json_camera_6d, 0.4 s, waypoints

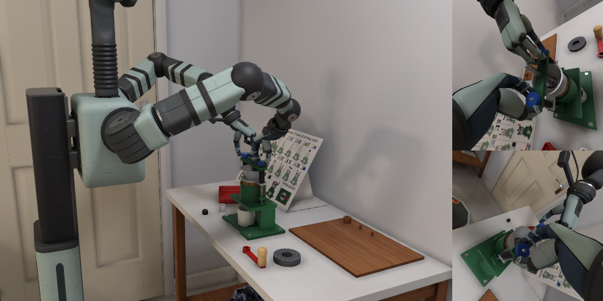R 113 36 1393, -1 97 23, -59 -19 78, 28, tips 13 19 104, 21 59 105, 5 59 106, -8 35 48. L 65 10 1495, -1 97 24, -95 -8 31, 27, tips 13 -19 105, 20 -59 106, 5 -59 105, -8 -35 48. Base. Camera 609, 0 -97 -24
{"right": {"position": [0.113, 0.036, 1.393], "rotation": [-0.804, 0.133, -0.579, -0.594, -0.191, 0.781], "gripper": 0.028, "thumb": [0.013, 0.019, 0.104], "index": [0.021, 0.059, 0.105], "middle": [0.005, 0.059, 0.106], "ring": [-0.008, 0.035, 0.048]}, "left": {"position": [0.065, 0.010, 1.495], "rotation": [-0.318, 0.228, -0.920, -0.948, -0.084, 0.307], "gripper": 0.027, "thumb": [0.013, -0.019, 0.105], "index": [0.020, -0.059, 0.106], "middle": [0.005, -0.059, 0.105], "ring": [-0.008, -0.035, 0.048]}, "base": [0.000, 0.000, 0.000]}

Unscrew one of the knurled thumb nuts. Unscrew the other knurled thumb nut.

{"right": {"position": [0.114, 0.034, 1.393], "rotation": [-0.962, -0.075, 0.263, 0.273, -0.224, 0.936], "gripper": 0.037, "thumb": [0.012, 0.017, 0.104], "index": [0.020, 0.062, 0.105], "middle": [0.005, 0.063, 0.106], "ring": [-0.008, 0.034, 0.054]}, "left": {"position": [0.065, 0.010, 1.495], "rotation": [-0.947, 0.079, -0.312, -0.322, -0.229, 0.918], "gripper": 0.037, "thumb": [0.013, -0.017, 0.105], "index": [0.020, -0.063, 0.106], "middle": [0.005, -0.063, 0.105], "ring": [-0.008, -0.034, 0.055]}, "base": [0.000, 0.000, 0.000]}
